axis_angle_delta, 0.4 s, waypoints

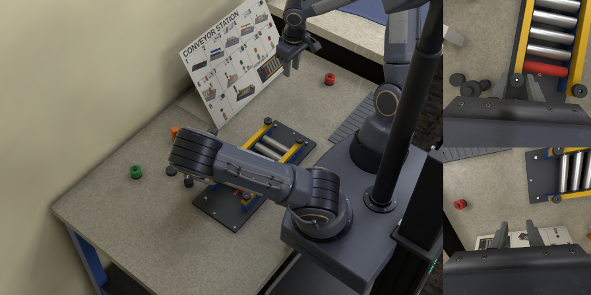R 430 -222 217, 0 0 -100, 5 100 0, 34. L 418 173 89, 5 -43 -90, -99 -11 0, 34. Base. Camera -293 905 1447, 43 -47 -77, -76 -65 -3

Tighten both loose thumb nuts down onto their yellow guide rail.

right position: -0.2 2.1 -1.2; rotation: 0.00 0.01 1.00 5.0
left position: 0.0 -0.1 3.1; rotation: 0.08 0.45 0.89 1.7
base: 0.0 0.0 0.0
